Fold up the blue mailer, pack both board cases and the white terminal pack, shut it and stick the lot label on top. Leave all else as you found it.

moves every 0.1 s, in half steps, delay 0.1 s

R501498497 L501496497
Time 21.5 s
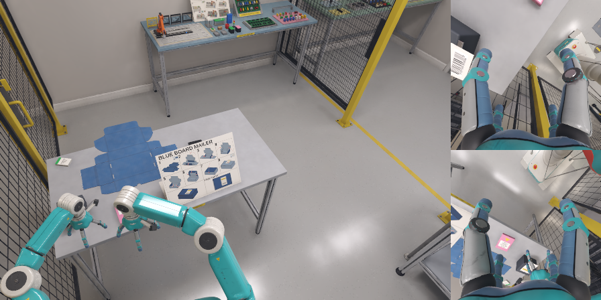C547 R433756380500600499404500473126t500427623i572500623m500572623r428500623e500718359 L367797401500600500596500526126t500573623i573500623m500427623r427500623e347755331

Lt500503499i503500499m500497499r497500499
Lt500512494i512500494m500488494r488500494
Lt500523485i523500485m500477485r477500485
Lt500527480i528500479m500472479r472500479
Lt500521482i523500480m500477480r477500480
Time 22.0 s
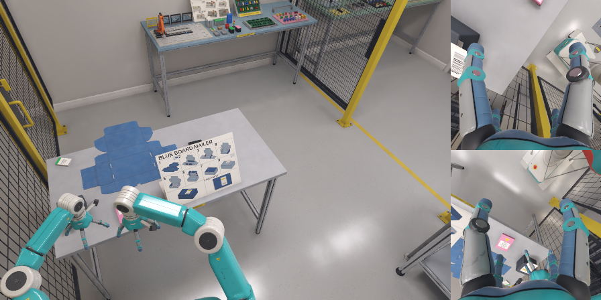C547 R433756380500600499404500473126t500427623i572500623m500572623r428500623e500718359 L367797401500600500597500526126t500588615i587500616m500413616r413500616e347755331

hold
Lt500505494
hold
hold
B505500496
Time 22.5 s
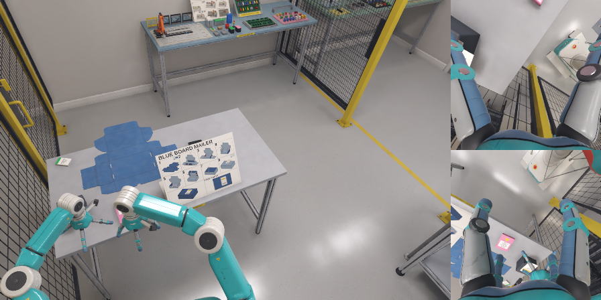C547 R433756380500600499404500473126t500427623i572500623m500572623r428500623e500718359 L367797401500600500597500526126t500605599i604500600m500396601r396500600e347755331

B517500486
B532499472
R500500509 L502502508 B544498461
R502500508 L502502508 B551498456
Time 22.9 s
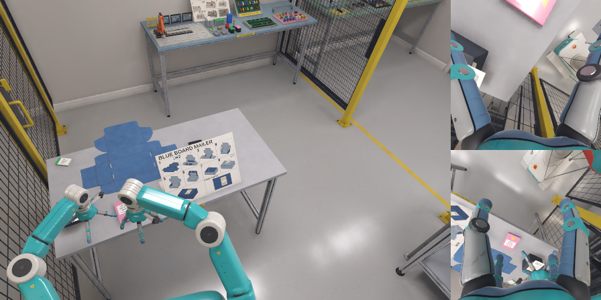C547 R435756391500600499402500478126t500427623i572500623m500572623r428500623e501718365 L371796415500600501598500521126t500605599i604500600m500396600r396500600e347755343

B551497460
B544496470
B532494485
R500494491 L498494492 B516493504
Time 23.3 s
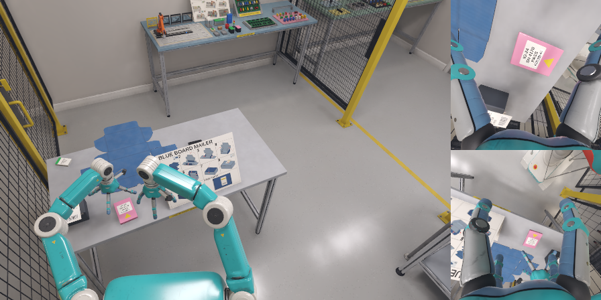C547 R445757416500600499400500493126t500427623i572500623m500572623r428500623e507718380 L385797449500600500600500507126t500605599i604500600m500396600r396500600e352755381

hold
hold
L503496498
L505500504
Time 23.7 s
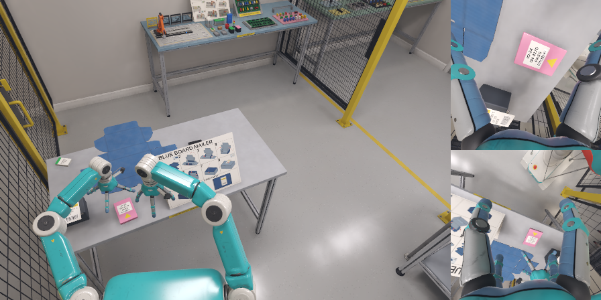C547 R443756416500600499400500490126t500427623i572500623m500572623r428500623e506718384 L382797447500600500600500509126t500605599i604500600m500396600r396500600e350755383

hold
hold
hold
hold
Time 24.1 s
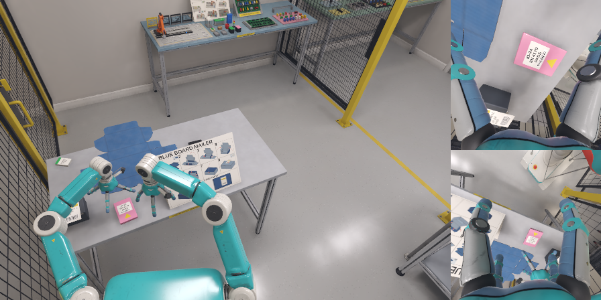C547 R443756416500600499400500490126t500427623i572500623m500572623r428500623e506718384 L382797447500600500600500509126t500605599i604500600m500396600r396500600e351755383

hold
L504500495500486500500t500498502i497500503m500503503r503500503 B500500500
L509504495500470500500t500489509i488500510m500512510r512500510
L510508494500464500500t500489509i489500509m500511509r511500509
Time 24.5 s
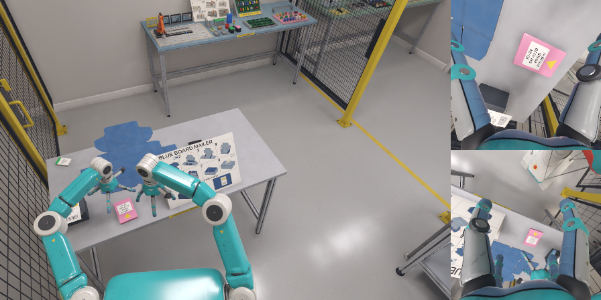C547 R443756416500600499400500490126t500427623i572500623m500572623r428500623e506718383 L382797447500600500599500516126t500603601i602500603m500398603r398500603e351755382

L510510497500464500500i494500505m500506505r506500505
L511508496500464500500
L512506493500464500500t500503496i502500497m500498497r498500497
L510506494500464500500t500495502i514500486m500486486r486500486
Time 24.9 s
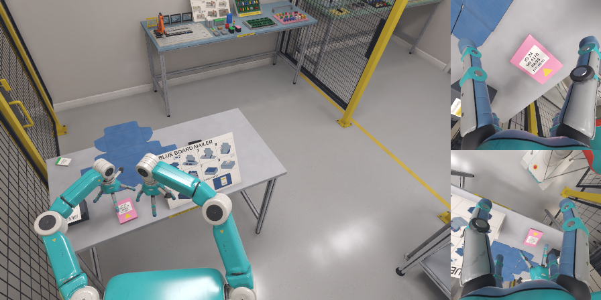C547 R443756416500600499400500490126t500427623i572500623m500572623r428500623e506718384 L385800447500600500591500542126t500593610i590500614m500410614r410500614e351756383

L510508497500464500500t500503498i511500490m500489490r489500490
L511508496500464500500t500492505i495500504m500505504r506500504
L510508494500466500500t500496503i501500498m500499498r499500498
L510506494500466500500i493500504m500507504r508500505
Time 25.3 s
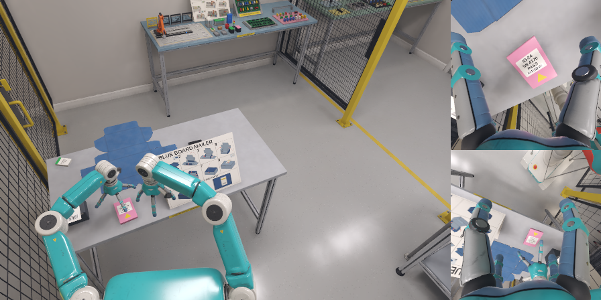C547 R443756416500600499400500490126t500427623i572500623m500572623r428500623e506718384 L387802446500600500576500565126t500590612i595500609m500405609r405500610e351756383

L511508496500464500500i498500500m500502500r506500503
L511508496501464502500i497500500m500503500r503500501
L510508494501464502500i499500499m500501499r504500502
L509506495500464500500i497500502m500503502r502500501
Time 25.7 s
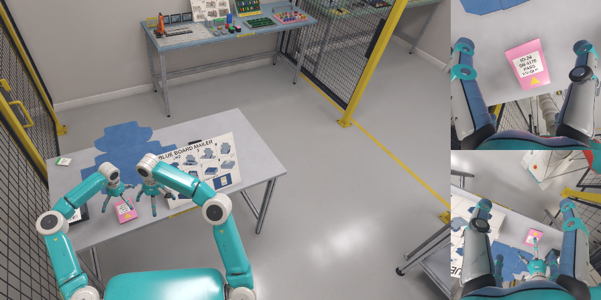C547 R443756416500600499400500490126t500427623i572500623m500572623r428500623e506718384 L389804445500600500557500582126t500587614i591500612m500410612r411500613e351757384

L510508497500464500500t500493504i491500506m500509506r510500506
L511508496500464500500t500499500i497500502m500503502r501500501
L510506494500468500500t500501499
L507502496500480500500
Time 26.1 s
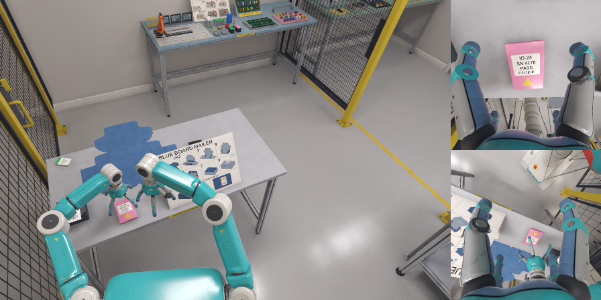C547 R443756416500600499400500490126t500427623i572500623m500572623r428500623e506718384 L391806445500600500533500594126t500584616i585500615m500415615r416500616e352757384

Lt500502499
hold
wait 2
L499496498
L498494497
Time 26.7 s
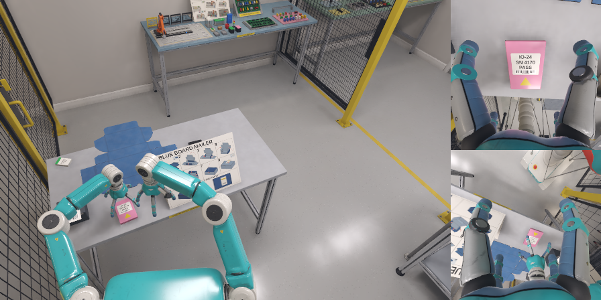C547 R443756416500600499400500490126t500427623i572500623m500572623r428500623e506718384 L392807445500600500527500596126t500587614i587500614m500413614r413500614e352757384

L500494496
hold
hold
hold
L501528497
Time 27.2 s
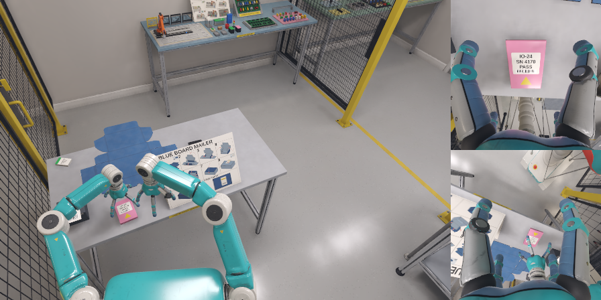C547 R443756416500600499400500490126t500427623i572500623m500572623r428500623e506718384 L392807444500600500527500596126t500587614i587500614m500413614r413500614e352757384

L500560496
L499568494
L500558496
L501552497e496522500
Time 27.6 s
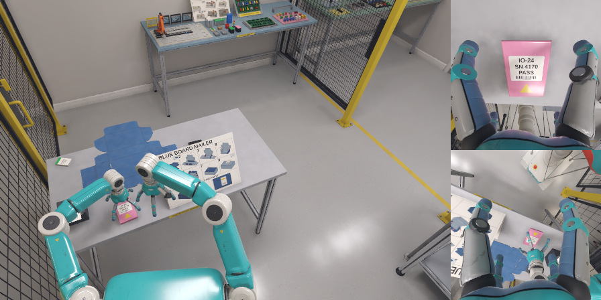C547 R443756416500600499400500490126t500427623i572500623m500572623r428500623e506718384 L392817444500600500527501596126t500587614i587500614m500413614r413500614e350762384

R506500499500502500500t500504500i496500500m500496500r504500500 L502548499t500495503i497500503m500503503r504500503e499518503
R535518501500514500500t500512500i488500500m500488500r512500500 L501530497t500488508i489500508m500511508r512500508
R568538503500528500500 L501504497t500488508
R586546502501536502500t500510499i489500499m500489499r511500499e597480510 L502468499t500489506i487500507m500513507r513500507
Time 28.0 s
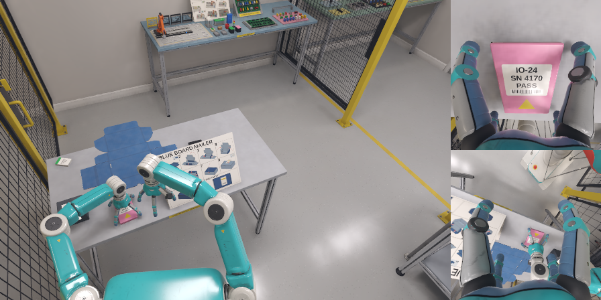C547 R444757416500600499400500492126t500430623i570500624m500570624r430500624e510717385 L392826444500600500527501596126t500585616i586500615m500414615r415500615e350766385

R588548501500536500500t500507499i497500499m500497499r503500499e592484501 L502440499t500490503i486500504m500514504r513500504
R585546500500534500500t500504500i496500500m500496500r504500500e584490499 L500428496t500492501i493500502m500507502r506500502
R584548503500534500500t500498501i494500501m500494501r506500501e579496497 L506430490i495500500m500504500r506500500
R584548503500536500500t500496500i498500500m500498500r502500500 L519438473t500497500i497500500m500503500
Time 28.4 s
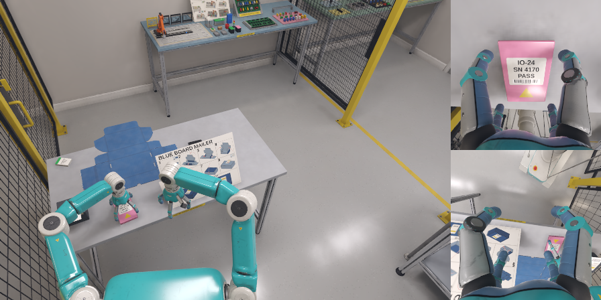C547 R464769417500600499402500520102t500443623i558500623m500558623r442500623e530714386 L392817444500600500527500596124t500569623i569500623m500431623r431500624e350761384

R584546503500536500500t500501500 L532448455t500505499i495500501m500505501r504500501
R583546501502534499500t500506500i491500500m500491500r509500500 L542460440t500498502i486500502m500514502r513500502
R584548503502534499500t500503500i501500500m500501500r499500500e566506486 L545472433t500499500i499500500m500501500r501500500
R584548503500536500500e562506484 L548478430t500493501i493500501m500507501r508500501
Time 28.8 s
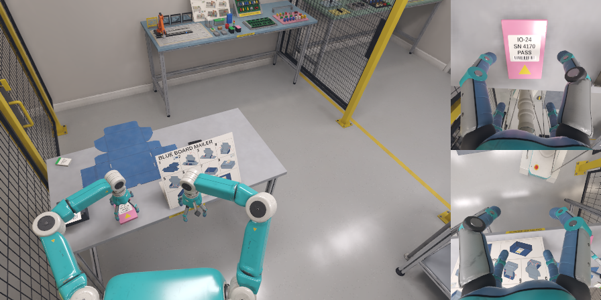C547 R482779418500600500411500545099t500443623i555500623m500555623r445500623e546715384 L398807435500600500527500596120t500569623i564500624m500436624r436500624e349755382

R579542501500534500500e558508485 L545482433t500499499i506500499m500494499r494500499
R548524500500520500500 L529488458r495500499
R518508499 L512494484
Li503500499
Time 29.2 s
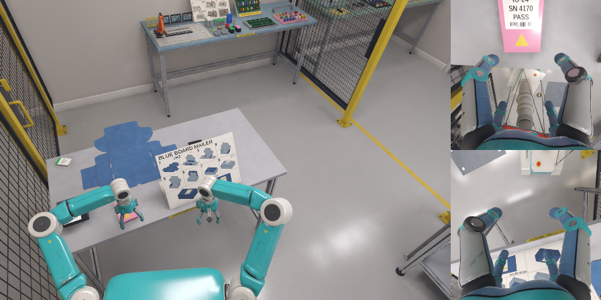C547 R497788419499600500423499564099t500444623i556500623m500556623r444500623e558716382 L407803423500600500527500596115t500565624i563500624m500437624r437500624e348752380

hold
hold
hold
R499494498 L499498498
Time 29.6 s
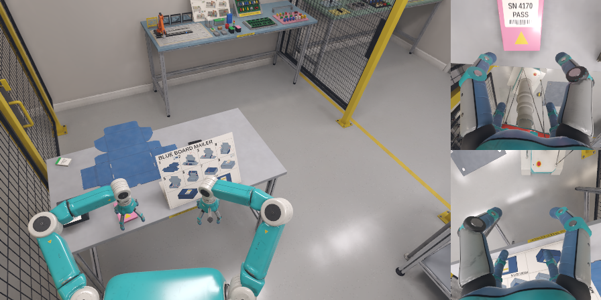C547 R498789419500600500423500564099t500444623i556500623m500556623r444500623e558716382 L407803423500600500527500596118t500566623i566500623m500435624r435500623e348752380

hold
R501494497
hold
hold
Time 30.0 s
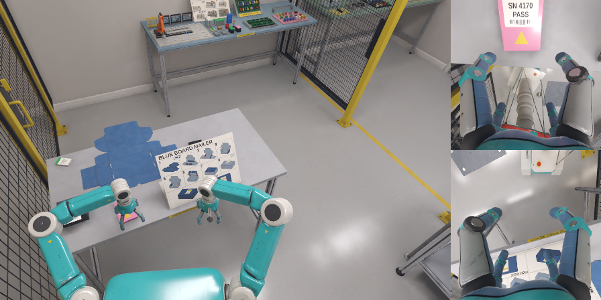C547 R498788419500600500423500564099t500444623i556500623m500556623r444500623e558716381 L407803423500600500528500596118t500566623i566500623m500434624r435500623e348752380

hold
L486506520t500508499i508500499m500492499r492500499
L470516540t500516494i516500494m500484494r483500494
L461522549t500516493i518500492m500482492r482500492
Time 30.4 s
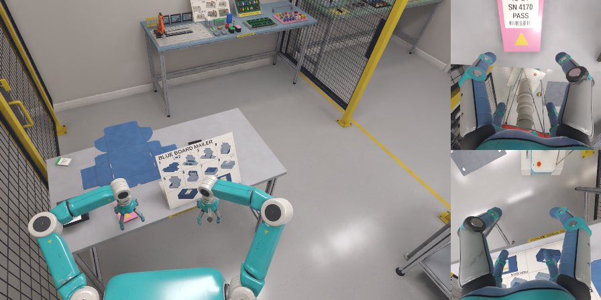C547 R498788419500600500423500564099t500444623i556500623m500556623r444500623e558716381 L406804424500600500528500596121t500567623i567500623m500433623r433500623e348753380

L462522551t500512494i512500494
L463522548m500493496
L465526545
L472534536
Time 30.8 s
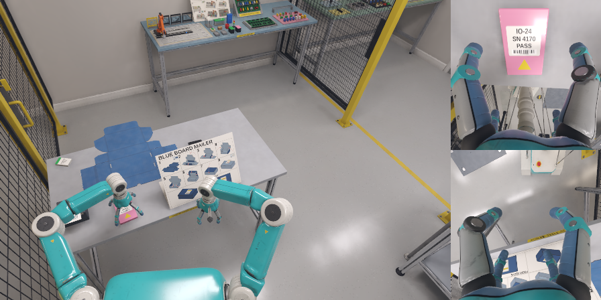C547 R498788419500600500423500564099t500444623i556500623m500556623r444500623e558716381 L398809435500600499527501596126t500584616i583500616m500416616r416500616e349757382

L479540528
L487544519
L492544511
L493546508
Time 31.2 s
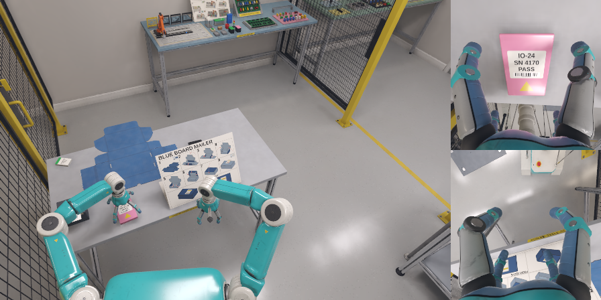C547 R498788419500600500423500564099t500444623i556500623m500556623r444500623e558716381 L393818442500600499528501596126t500585616i584500616m500416616r415500615e350762384

L495544507
L497528504
hold
hold
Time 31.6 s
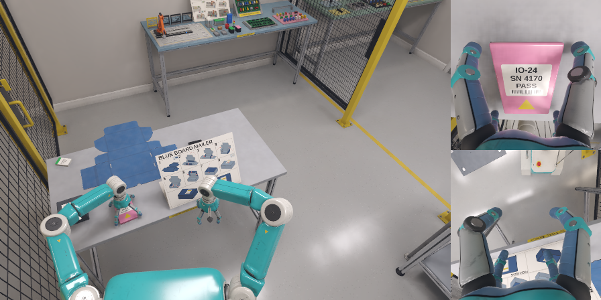C547 R498788419500600500423500564099t500444623i556500623m500556623r444500623e558716381 L392827444500600499528501596126t500585616i584500616m500416616r415500615e350766385

Lt500494504i496500503m500504503r503500503
Lt500486507i488500507m500512507r511500507
Li488500507m500513507r512500508
Lt500489504i487500505m500513505r514500506
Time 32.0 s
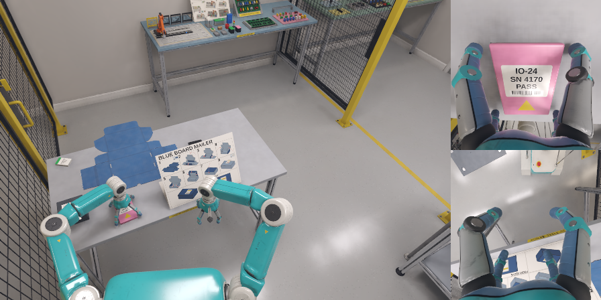C547 R498788419500600500423500564099t500444623i556500623m500556623r444500623e558716381 L392827444500600500527500596126t500580619i581500618m500419618r417500618e350766385

Li488500502m500512502r513500503
Lt500496501i494500501m500507501r506500501
Lt500506498i496500502m500504502r503500502
Lt500500501i488500504m500512504r512500504
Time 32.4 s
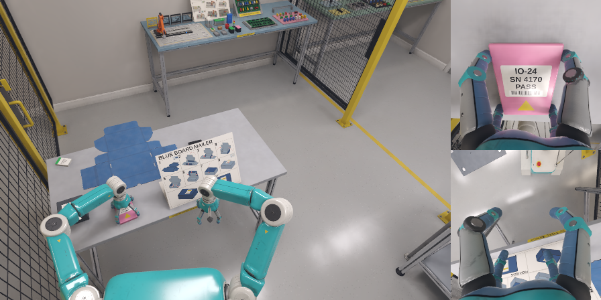C547 R498788419500600500423500564099t500444623i556500623m500556623r444500623e558716381 L392827444500600500527500596126t500571623i570500622m500431622r429500623e350766385

Lt500493502i479500505m500521505r522500505
Lt500489503i476500504m500525504r525500505
L501498497i479500504m500523504
Lm500523504r524500505
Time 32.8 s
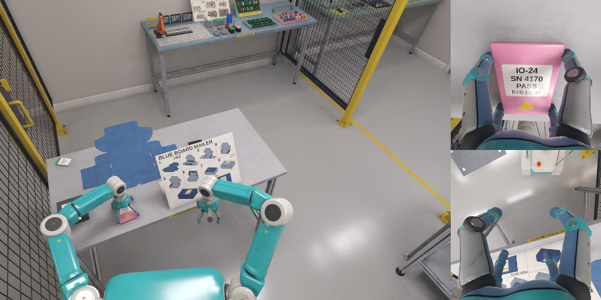C547 R498788419500600500423500564099t500444623i556500623m500556623r444500623e558716381 L392827444500600500527500596126t500572623i566500624m500433624r430500624e350766385

hold
hold
Li480500503
L499492498
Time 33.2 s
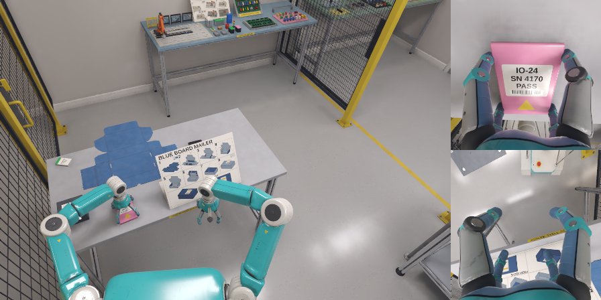C547 R498788419500600500423500564099t500444623i556500623m500556623r444500623e558716381 L392827444500600500527501596125t500572622i566500625m500433624r430500624e350766385

L499466498
L503434496
L512420484
L524422468e494458485
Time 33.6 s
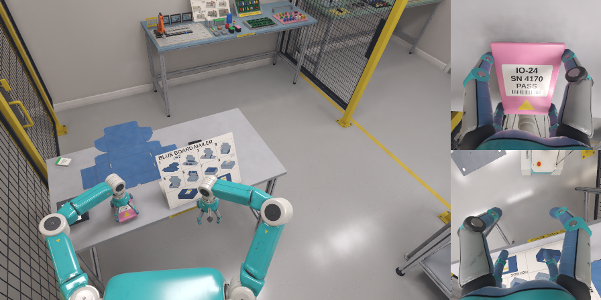C547 R497788419500600500423500564099t500444623i556500623m500556623r444500623e558716381 L392821444500600500527500596125t500572622i566500625m500433624r430500624e350763384

L537438447e493456483
L551452428e490466483
L557460417e491474484
L554464421t500490503m499522503
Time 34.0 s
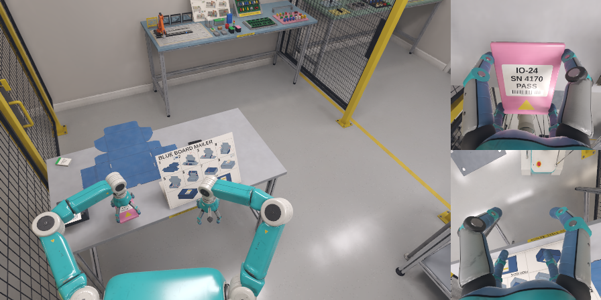C547 R498788419500600500423500564099t500444623i556500623m500556623r444500623e558716381 L399808433500600500527500596125t500572622i566500625m500433624r430500624e349755381

L534478451m499522503
L513490481m499522503
Li481501503m498522503r524501505
Li481501503m498522503r524501505
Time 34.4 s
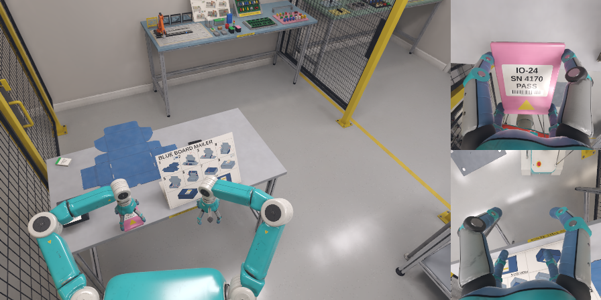C547 R498788419500600500423500564099t500444623i556500623m500556623r444500623e558716381 L407803422500600500527500596125t500572622i566500625m500433624r430500624e348752380

Li481501503m498522503r524501505
R501492497e507506508 L502490499i481501503m498522504r524501505e500498500
R501480497e517510518 L502478499t499490503i481501503m498522504r525501505e498494501
R501468497e519506521 L502466499502500499500t499490503i481501503m498522504r525501505e497484499
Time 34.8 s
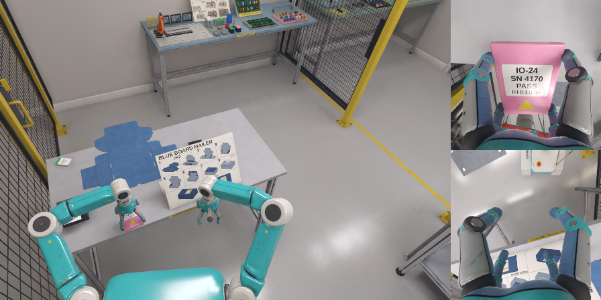C547 R497787419500600500423500564099t500444623i556500623m500556623r444500623e558717382 L407803422500600500527500596125t500572622i566500625m500433624r430500624e348752380

R501458497e516496521 L501458497t499490503i481501503m498522503r525501505e499474498
R501450497e514490517 L498450497t499490503i481501503m498522503r524501505e501468497
R499446498e511486515 L499444498t499490503i481501503m498522503r525501505e502464499
R499450498e507484512 L500448500t499490503i481501503m498522503r525501505e502464499
